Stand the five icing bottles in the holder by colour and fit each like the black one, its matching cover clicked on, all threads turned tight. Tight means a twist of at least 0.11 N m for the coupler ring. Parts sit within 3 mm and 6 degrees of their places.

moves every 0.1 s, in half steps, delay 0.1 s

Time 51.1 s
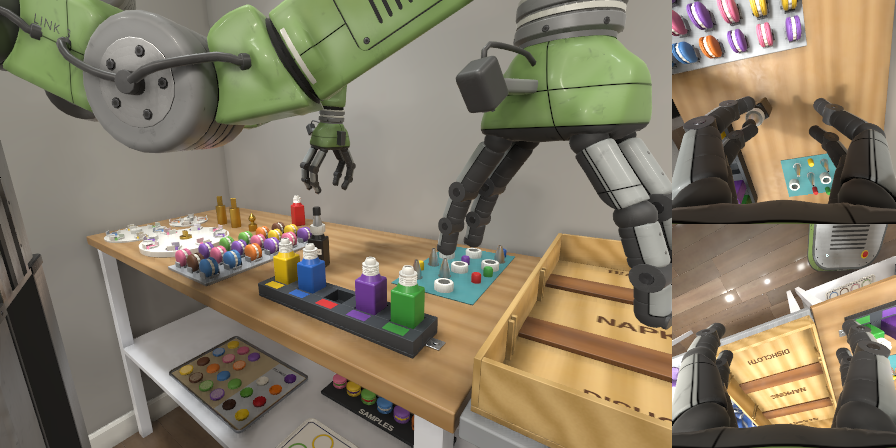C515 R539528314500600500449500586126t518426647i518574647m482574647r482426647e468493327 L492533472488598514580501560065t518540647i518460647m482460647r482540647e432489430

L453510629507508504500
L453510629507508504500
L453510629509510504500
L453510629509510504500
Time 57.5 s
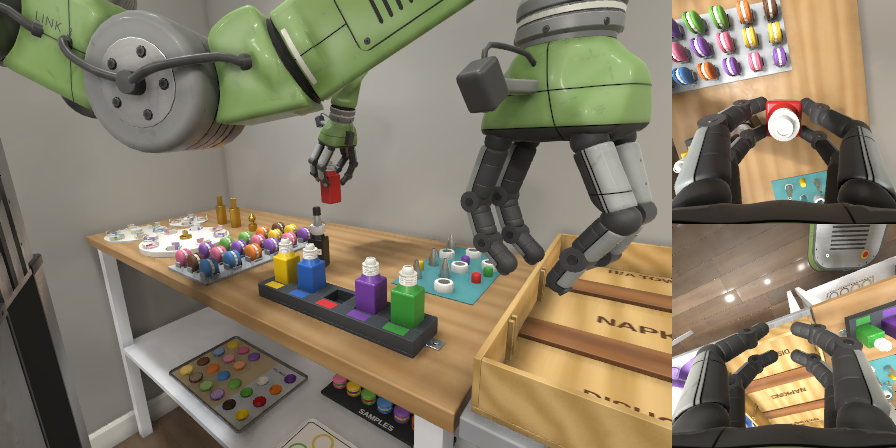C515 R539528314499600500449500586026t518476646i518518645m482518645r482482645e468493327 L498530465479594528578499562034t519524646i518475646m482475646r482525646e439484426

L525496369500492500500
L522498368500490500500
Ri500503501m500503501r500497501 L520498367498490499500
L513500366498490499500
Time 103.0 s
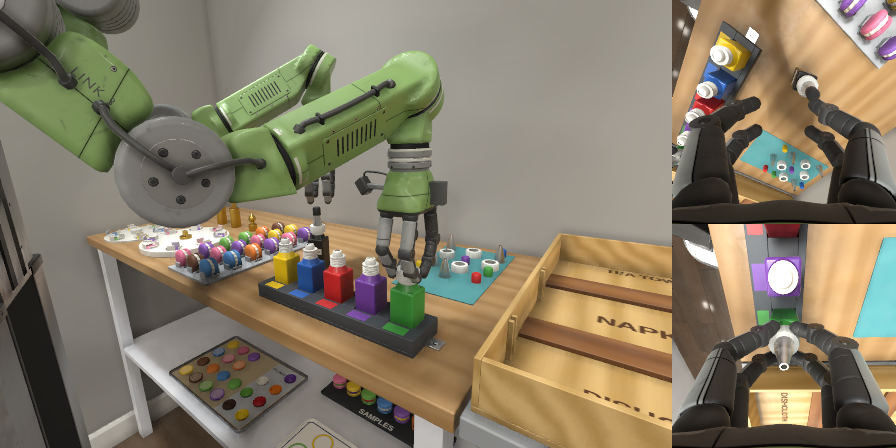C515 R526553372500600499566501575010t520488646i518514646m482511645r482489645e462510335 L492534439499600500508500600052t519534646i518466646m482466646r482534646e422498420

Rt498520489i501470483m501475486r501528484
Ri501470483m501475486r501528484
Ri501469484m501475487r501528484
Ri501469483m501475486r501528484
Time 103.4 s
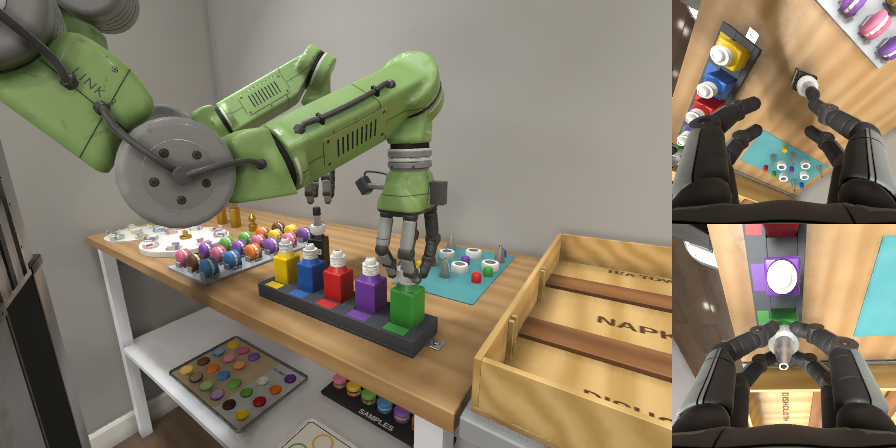C515 R526553372500600499564501577010t520488645i518514646m482511645r482489646e462510335 L492534439499600500508500600052t519534646i518466646m482466646r482534646e422498420

Ri501469483m502475486r502528484
R498498499500506500500i502469483m502475486r502528484
R497498501500514500500i502469483m502475486r502528484
R497498501502518501500i502469483m502475486r502528484
R496498500503520499500i502470483m502475487r502528484
R497498501500498500500i502470484m502475487r502527485
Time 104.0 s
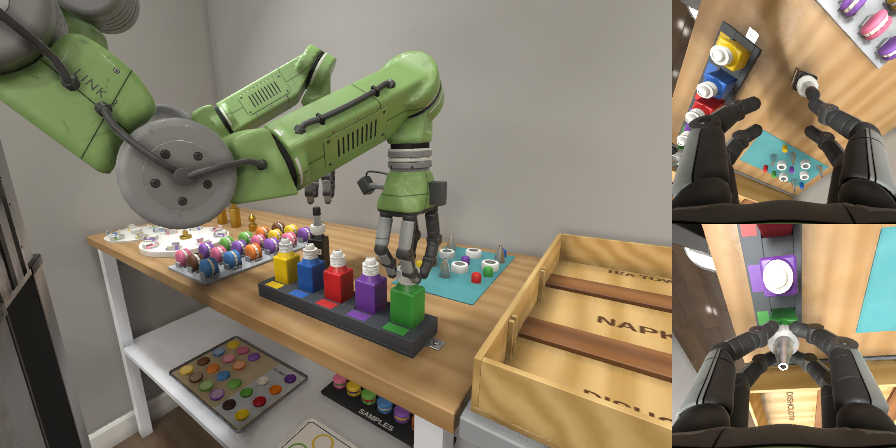C515 R526553372500600499570501572011t520487646i518514646m482511645r482490646e462510335 L492534439499600500508500600052t519534646i518466646m482466646r482534646e422498420

Ri502469483m502475487r502526485
Ri502469483m502476487r502527485
Ri502469483m502476487r502527484
Rt497521490i502469483m502476487r502527484
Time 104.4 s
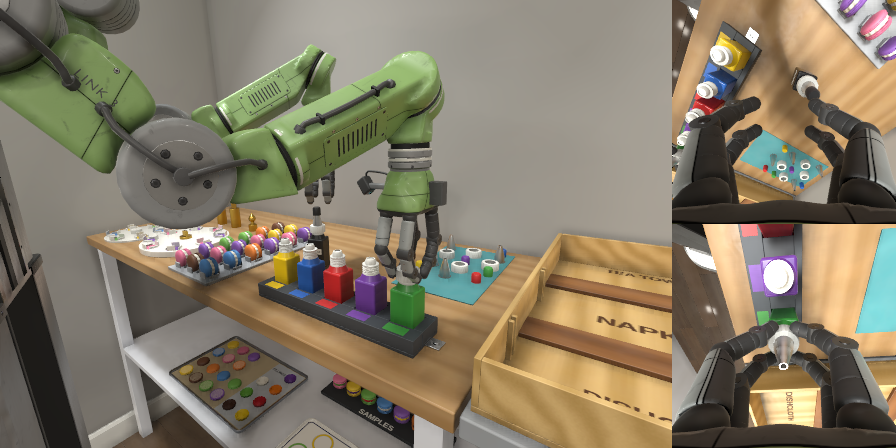C515 R526553372500600499568501574011t520487646i518514646m482511645r482490646e462510335 L492534439499600500508500600052t519534646i518466646m482466646r482534646e422498420

Rt499506496m501491495
Rt500489499i500480491m500505499r500517492
Rt500491498
Rt500491498m500505499
Rt500494500m500505499
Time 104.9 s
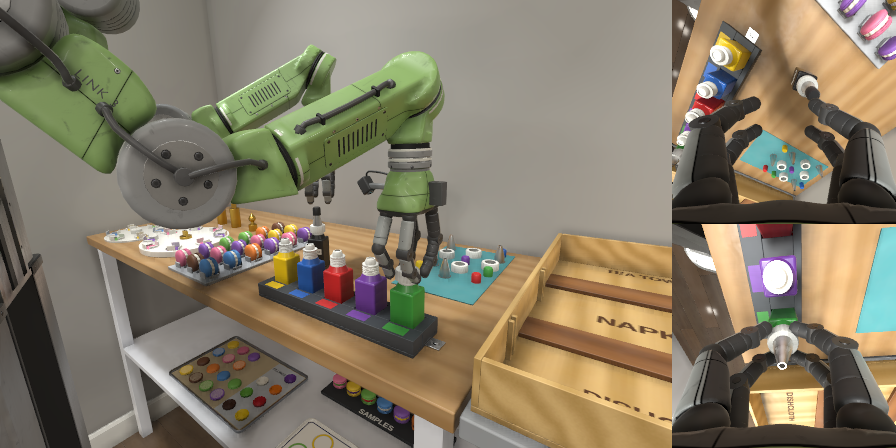C515 R526553372500600499568501573020t520478644i518514646m482515644r482489646e462510335 L492534439499600500508500600052t519534646i518466646m482466646r482534646e422498420

Rt500499501m500507500r500518491
Rt500502502i500488495m500509501r500512495
hold
hold
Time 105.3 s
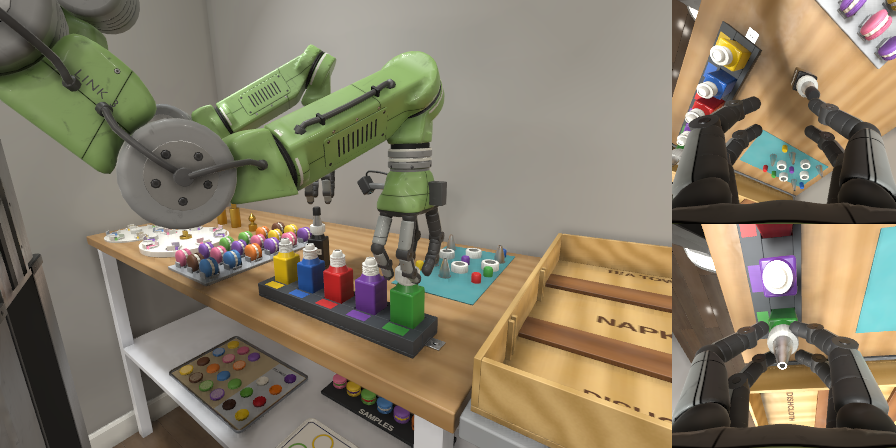C515 R526553372500600499568501573020t520478645i518514646m482523644r482489646e462510335 L492534439499600500508500600052t519534646i518466646m482466646r482534646e422498420

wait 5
R497498501
hold
hold
Rt500501500i500505500r500496500
Ri500505499r500495499
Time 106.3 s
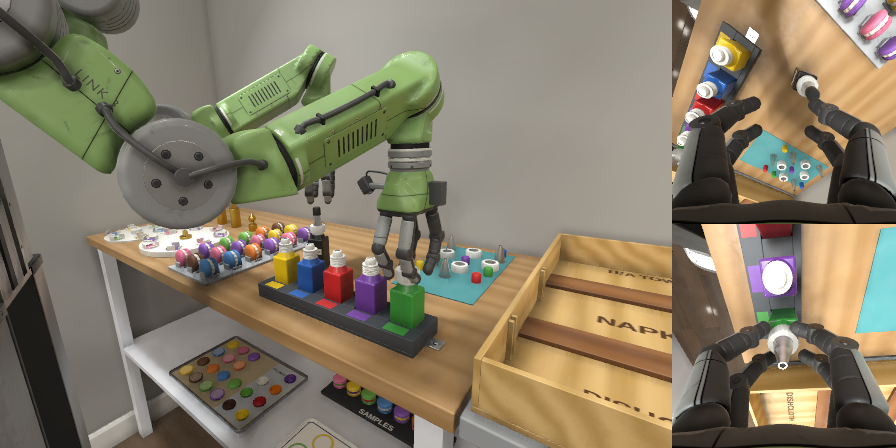C515 R526553372500600499568501573020t520478646i518515646m482525644r482488646e462510335 L492534439499600500508500600052t519534646i518466646m482466646r482534646e422498420

Ri500505499r500495499
Ri500505499r500495499
Ri500507500r500495499
Rr500492500
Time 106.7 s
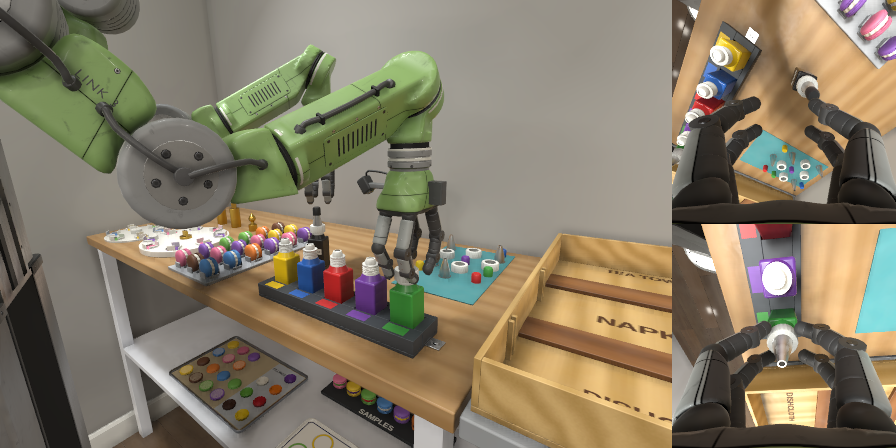C515 R526553372500600499568501573026t520479646i518521645m482525644r482482645e462510335 L491534439499600500508500600052t519534646i518466646m482466646r482534646e422498420

Ri500503501r500493501
Rm500500501
Rt499499500r500498501
Rt499498501i500500501m500500502
Rr500500501
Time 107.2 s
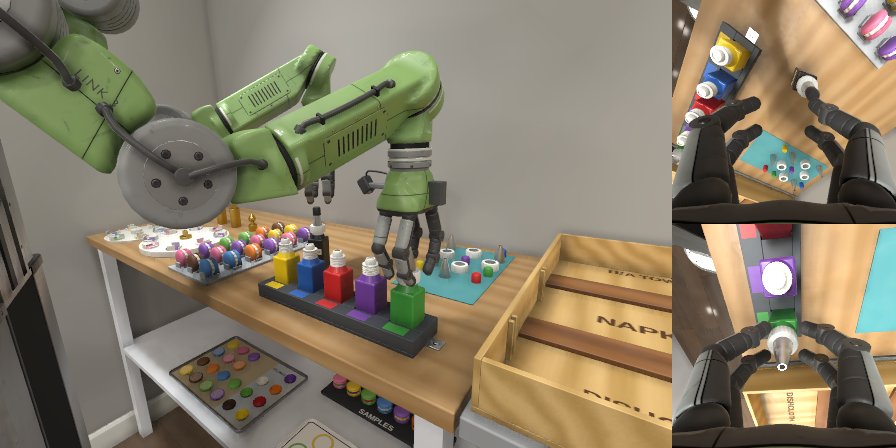C515 R526553372500600499568501573032t519477646i518525646m482525646r482475646e462510335 L492534439499600500508500600052t519534646i518466646m482466646r482534646e422498420

Rm500499501
R498496499t500499500i500499500r500501500
R498484499m500498500r500501500
R498472499
R498468499i500499500
R497466501
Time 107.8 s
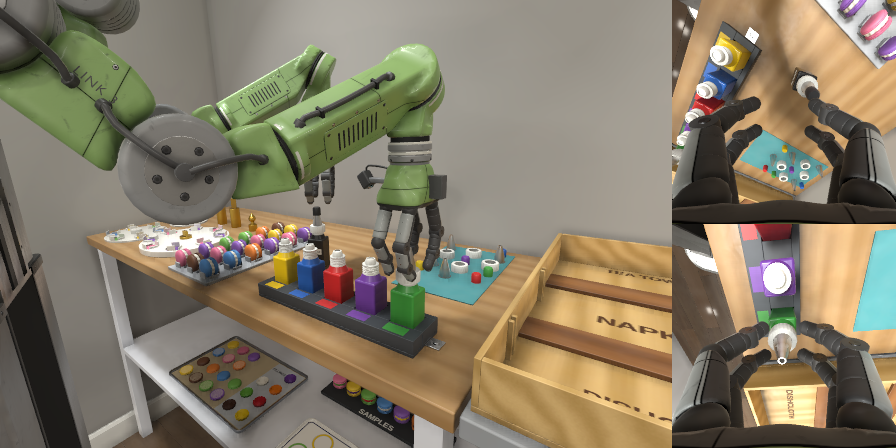C515 R526549372500600499568501573032t519477646i518524646m482524646r482476646e462508335 L492534439499600500508500600052t519534646i518466646m482466646r482534646e422498420

R498454499
R498442499
R498448499
R498462499
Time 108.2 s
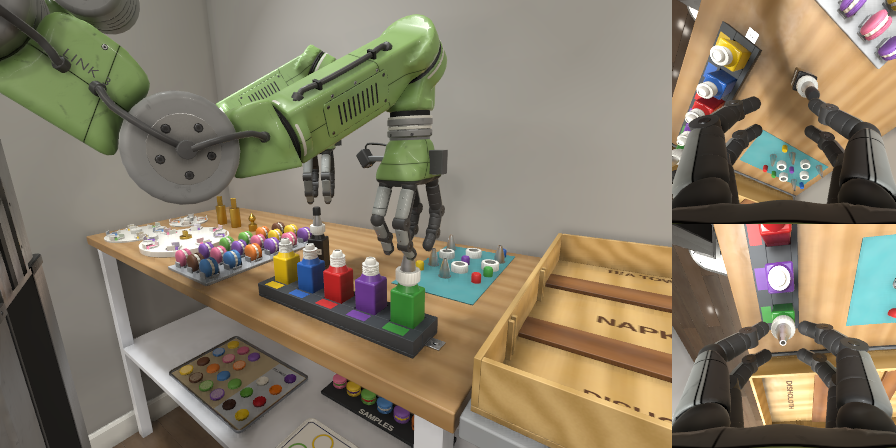C515 R526540372500600499568500573031t519476646i518524646m482523646r482476646e464502336 L492534439499600500508500600052t519534646i518466646m482466646r482534646e422498420

R498480499
hold
hold
Re491478496
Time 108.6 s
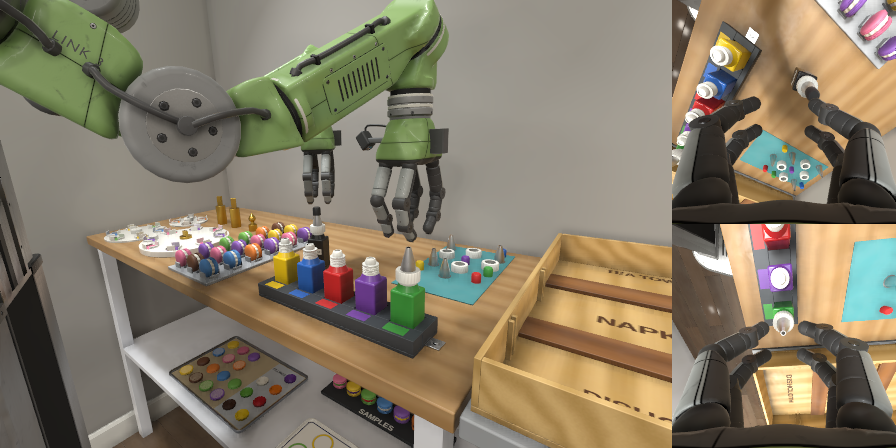C515 R526536372500600499568501573031t519476646i518524646m482523646r482476646e464500336 L492534439499600500508500600052t519534646i518466646m482466646r482534646e422498420

hold
B500499503
B499495511
B498488524
B496482537
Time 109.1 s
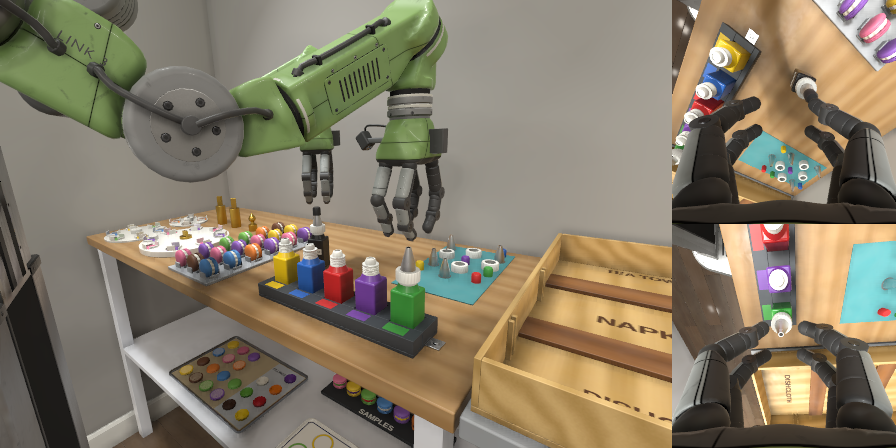C515 R526536375500600499566501575031t519476646i518524646m482523646r482476646e465500336 L490534440499600500505500600052t519534646i518466646m482466646r482534646e421498418

B496476548
B495471558
B495466567
B495464574
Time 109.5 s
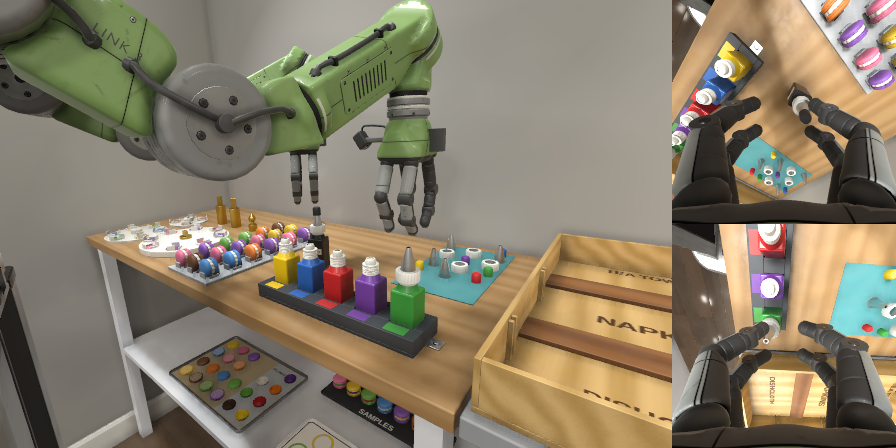C515 R527536381500600499553501585031t519476646i518524646m482523646r482476646e473500334 L481534441500600500489500599052t519534646i518466646m482466646r482534646e416498408

B495462578
B495461581
B494461581
B495462579
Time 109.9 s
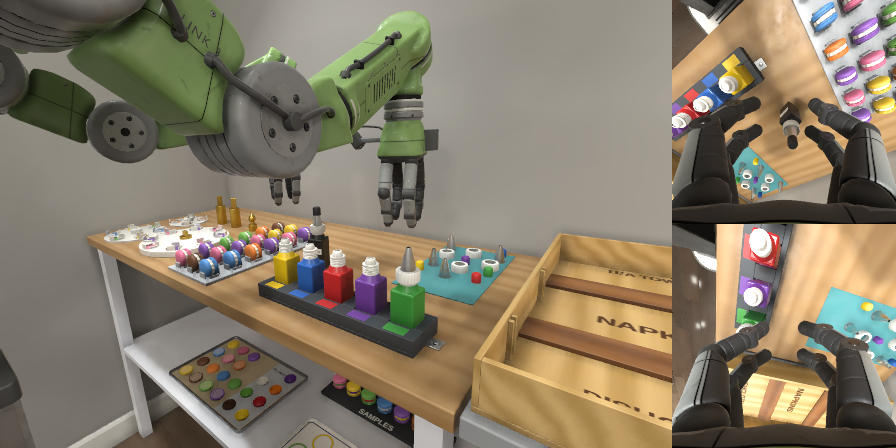C515 R527536393500600499532501595031t519476646i518524646m482523646r482476646e485500334 L468534440499600500467500594052t519534646i518466646m482466646r482534646e413498394

B495463575
B495466568
B495471559
B496476550
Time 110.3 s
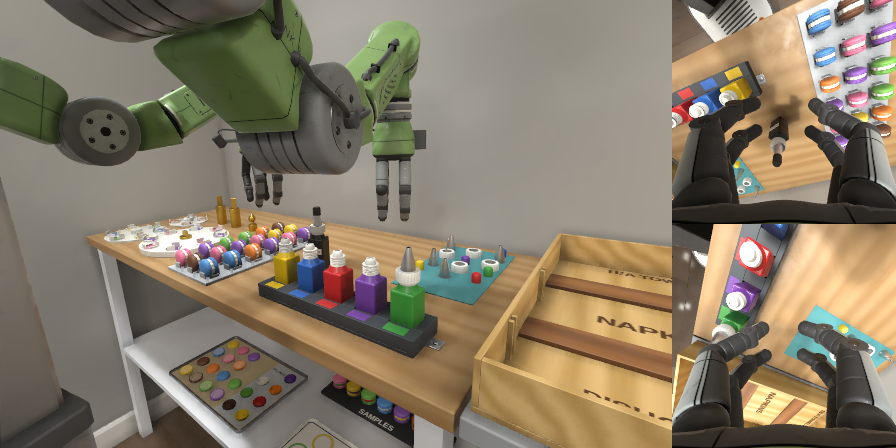C515 R525536402500600499513501599031t519476646i518524646m482523646r482476646e495500337 L458534436499600500449500586052t519534646i518466646m482466646r482534646e412498381

B497482539
B498488526
B499494513
hold
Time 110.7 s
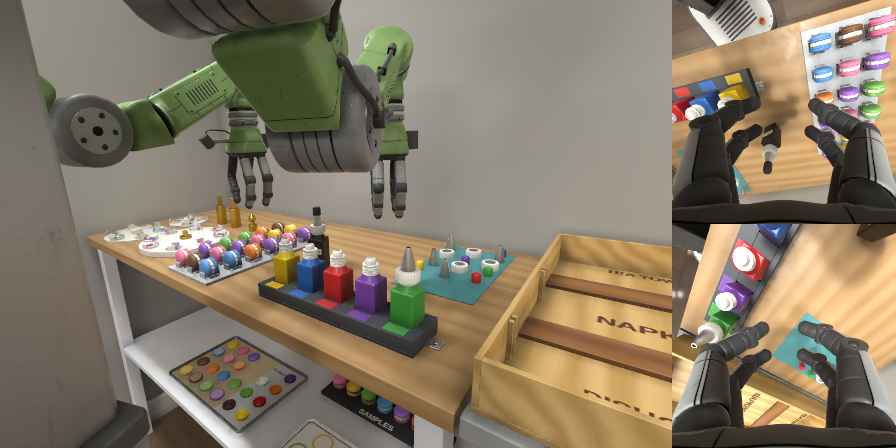C515 R523536406500600499505501600031t519476646i518524646m482523646r482476646e499500338 L453534435499600500442500581052t519534646i518466646m482466646r482534646e413498375

hold
R497498497
hold
hold
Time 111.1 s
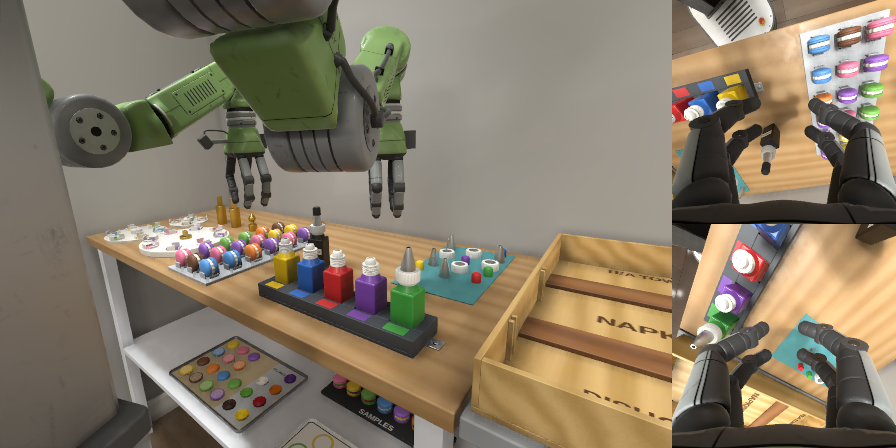C515 R522536406500600499505501600031t519476646i518524646m482523646r482476646e499500338 L453534435500600500442500581052t519534646i518466646m482466646r482534646e413498375

hold
hold
hold
R506504504500488500500
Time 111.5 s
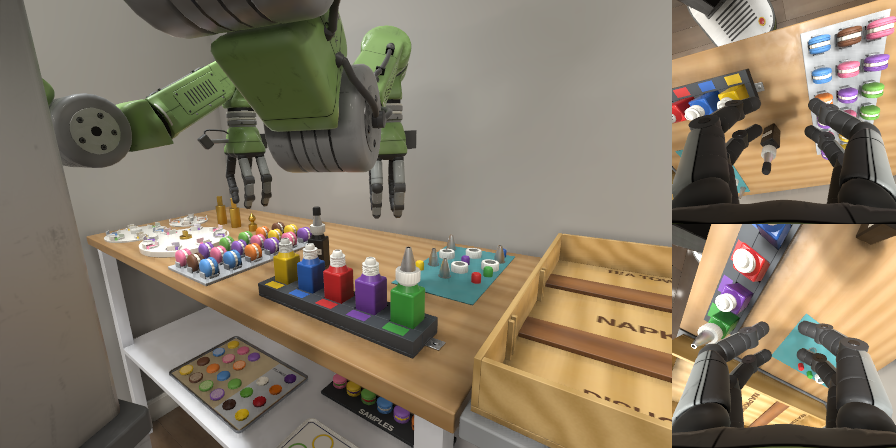C515 R523536406500600499505501600031t519476646i518524646m482523646r482476646e499500338 L453534435499600500442500581052t519534646i518466646m482466646r482534646e413498375

R518508512500472500500e507494510
R534518524500450500500
R549526533500428500500
R560532539502414499500
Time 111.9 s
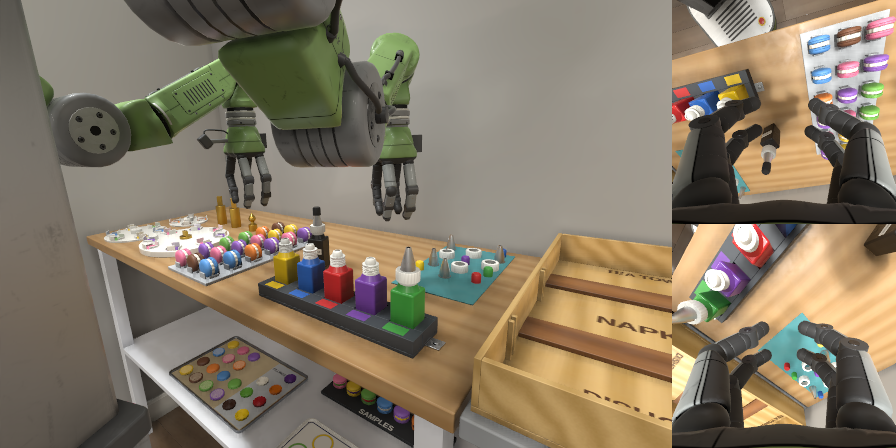C515 R529540411500600499472501596031t519476646i518524646m482523646r482476646e501499343 L453534435500600500442500581052t519534646i518466646m482466646r482534646e413498375

R564532542502408499500
R565534544502406499500
R565536544502404499500
R566540542502404499500
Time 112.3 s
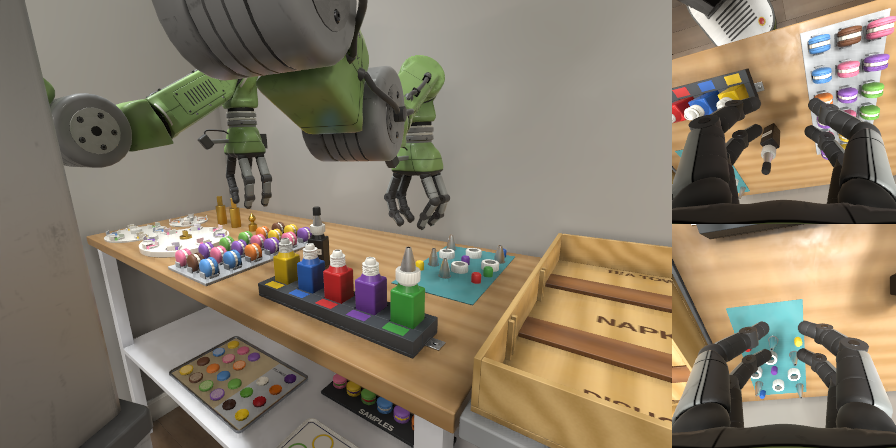C515 R542547420500600499419500558031t519476646i518524646m482523646r482476646e508498353 L453534435499600500442500581052t519534646i518466646m482466646r482534646e413498375

R564546542502406499500
R555550537502416499500
R546552531502432499500
R529546518504456498500
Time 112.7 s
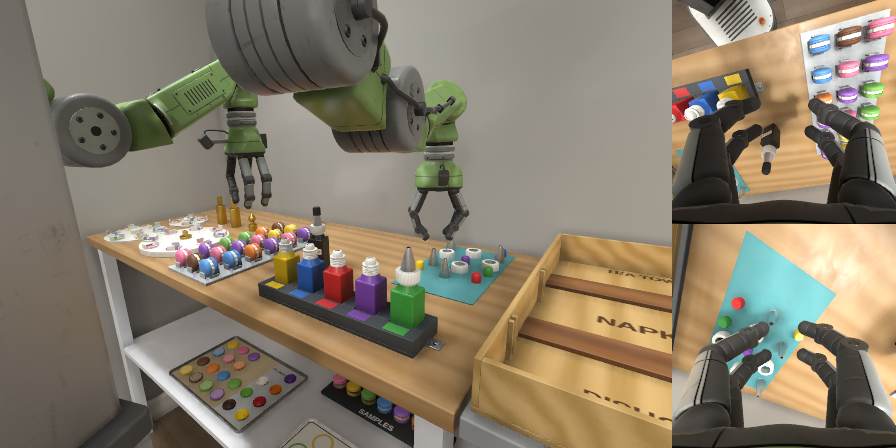C515 R554558428499600499400499503031t519476646i518524646m482523646r482476646e515497362 L453534435499600500442500581052t519534646i518466646m482466646r482534646e413498375

R515536509504476498500
R503522501
R499508498
hold
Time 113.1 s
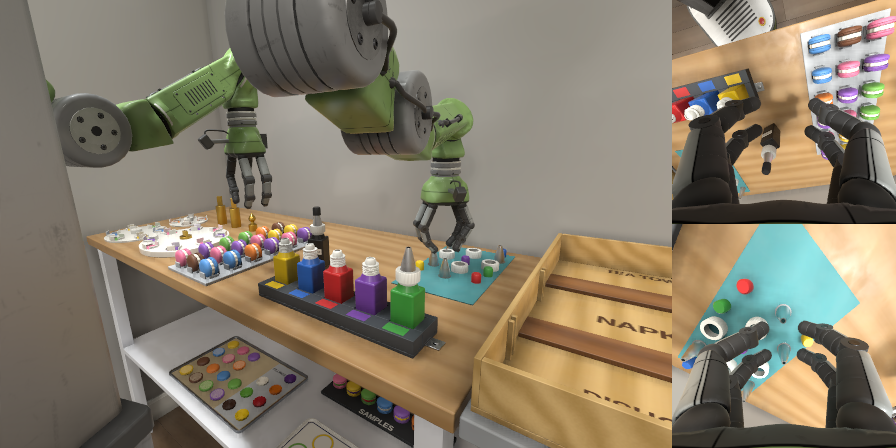C515 R556563430500600500400500492031t519476646i518524646m482523646r482476646e517498363 L453534435499600500442500581052t519534646i518466646m482466646r482534646e412498375

R499500498
hold
hold
R497506499t500502500i500498500m500498500r500503500e501514502
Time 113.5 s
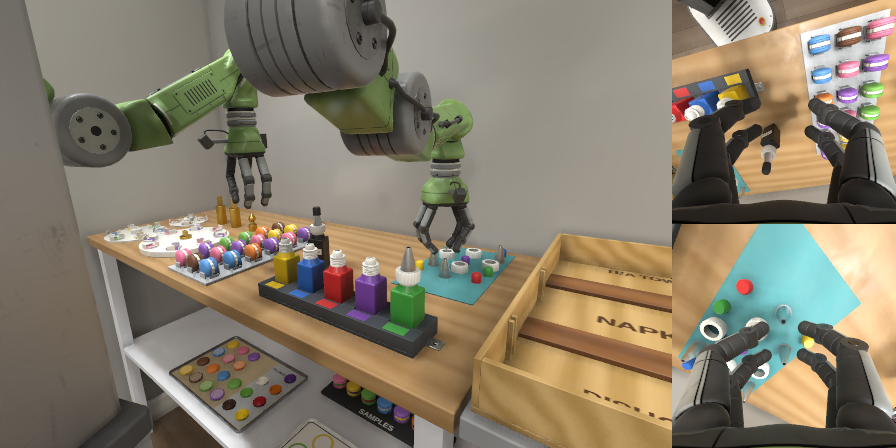C515 R556563430500600500400500492031t519476646i518524646m482523646r482476646e517498363 L453534435499600500442500581052t519534646i518466646m482466646r482534646e413498375

R497514497499498498500t500504500i500495500m500496500r500505500e501516502
R498522496t500504500m500496500
R499524498t500504500i500495500m500496500r500505500
R499526498t500504500i500495500m500496500r500505500
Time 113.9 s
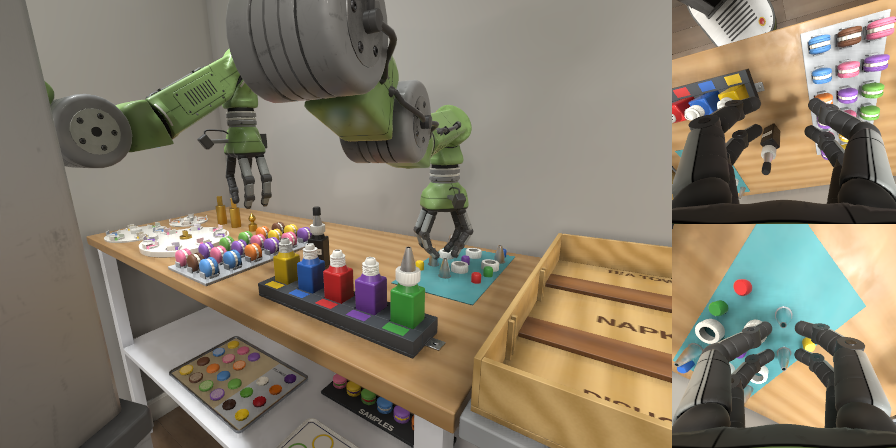C515 R556568430500600500400500491022t519481646i518519646m482519646r482481646e517501363 L453534435499600500442500581052t519534646i518466646m482466646r482534646e413499375

R497520499t500504500i500495500m500496500r500505500
R497514499t500504500i500495500m500496500r500505500
R499508498t500504500i500495500m500496500r500505500
R499502498t500504500i500495500m500496500r500505500
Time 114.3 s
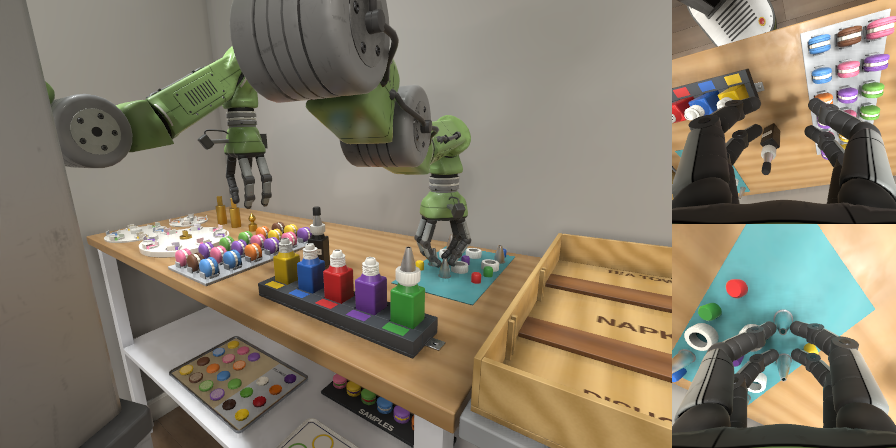C515 R556571430500600500400500491012t519486646i518514647m482515646r482487647e517502364 L453534435499600500442500581052t519534646i518466646m482466646r482534646e413499375

Rt500504500i500500501m500496500r500505500
Rt500499500i500501500m500495500r500505500
Ri500500499r500505500
Rm500495500r500505500
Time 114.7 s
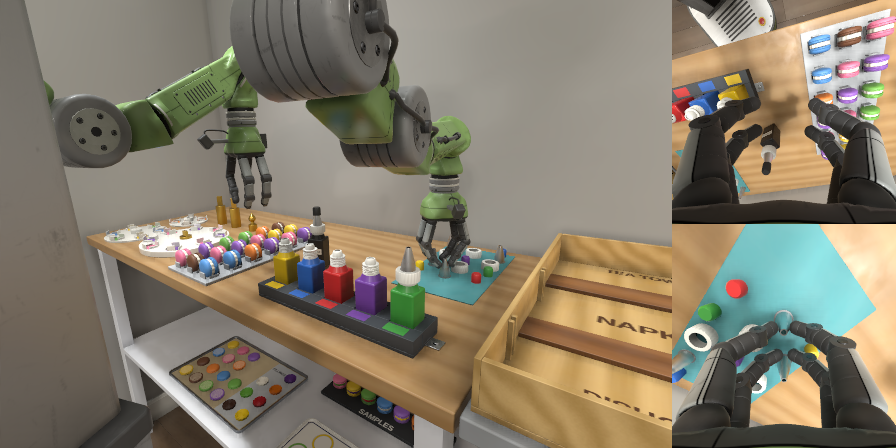C515 R556571430500600500400500491012t519486647i518514647m482510646r482492647e517502364 L453534435499600500442500581052t519534646i518466646m482466646r482534646e413499375

Rm500495500
Rm500495500
Rt500503499i500496499m500497498r500504498
Rt500507498i500491497m500492496r500510496
Rt500508497i500489496m500491495r500512494
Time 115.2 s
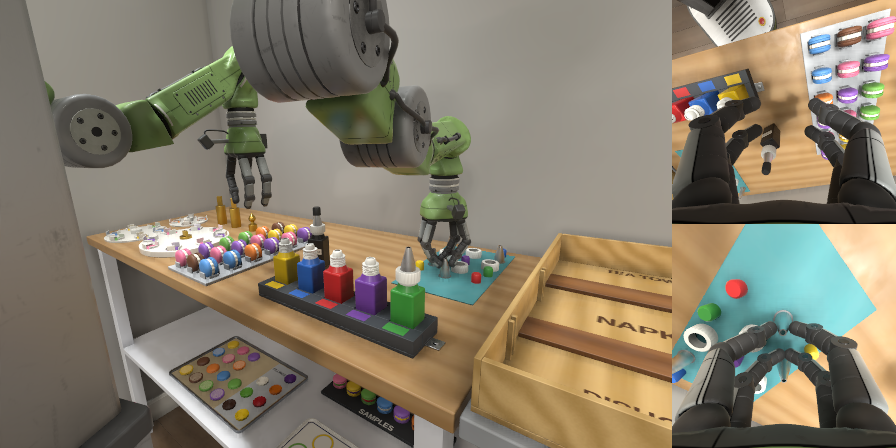C515 R556571430500600500400500491010t519486646i518513646m482507646r482495647e517502364 L453534435499600500442500581052t519534646i518466646m482466646r482534646e413499375

hold
Rm500490496
R499496498
R497478497
R490456496
